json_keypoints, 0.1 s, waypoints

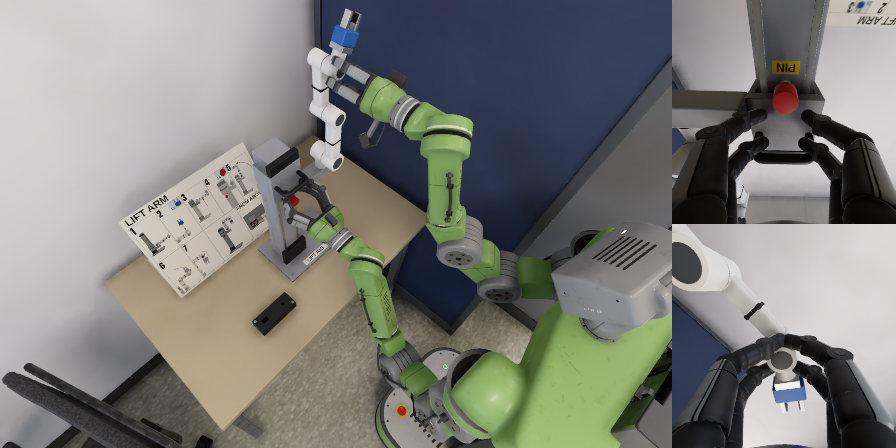R 651 56 1409, 99 11 1, -9 79 61, 0, tips 20 -4 144, 18 6 143, -18 16 146, -18 -17 146. L 671 169 1110, 96 11 26, -11 99 0, 37, tips 19 26 146, 18 -27 147, -18 -26 147, -18 26 147. Base. Camera 164 486 1860, 41 -37 -83, -65 -76 2
{"right": {"points": [531.5, 43.3, 1408.4, 651.7, 48.1, 1403.3, 649.9, 63.9, 1415.6], "thumb": [19.6, -4.4, 143.7], "index": [18.4, 5.9, 143.2], "middle": [-18.4, 16.3, 145.5], "ring": [-18.4, -16.9, 146.4]}, "left": {"points": [555.9, 156.1, 1079.1, 667.8, 197.4, 1110.3, 674.3, 140.8, 1110.2], "thumb": [18.6, 26.3, 146.4], "index": [18.4, -26.6, 146.8], "middle": [-18.4, -25.6, 146.5], "ring": [-18.4, 25.6, 146.6]}, "base": [0.0, 0.0, 0.000]}

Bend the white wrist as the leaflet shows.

{"right": {"points": [533.9, 14.0, 1408.6, 653.7, 23.8, 1400.3, 652.6, 31.8, 1418.6], "thumb": [18.7, 10.6, 135.0], "index": [18.4, -16.1, 129.7], "middle": [-18.4, -15.2, 129.0], "ring": [-18.4, 15.5, 128.9]}, "left": {"points": [556.1, 155.9, 1082.4, 667.8, 197.3, 1114.3, 674.3, 140.9, 1114.2], "thumb": [18.6, 26.2, 146.4], "index": [18.4, -26.9, 146.9], "middle": [-18.4, -40.9, 148.5], "ring": [-18.4, 36.5, 147.5]}, "base": [-0.3, -0.1, 0.000]}
